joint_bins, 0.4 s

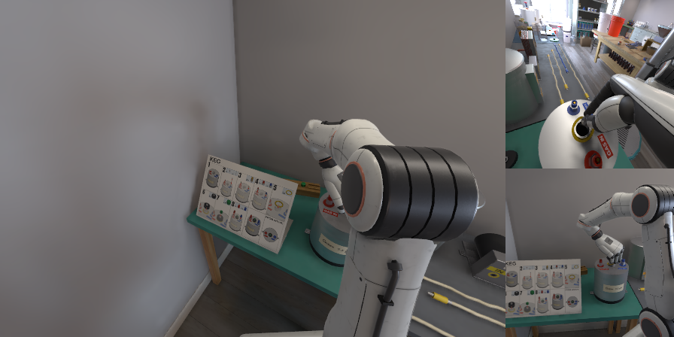R joints 7 14 101 -70 115 132, 478 -216 256, 11 -37 -92, -96 -29 0, 0, tips 21 55 178, 23 75 179, 9 64 89, -14 61 80, -31 59 73. Torso joints 467. Base. Camera 28 153 787, 79 -3 -61, -4 -100 0

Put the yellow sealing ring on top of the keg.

128 128 128 128 128 128 45 127 104 129 125 152 129 128 127 139 128 125 138 129 126 136 128 128 128 128
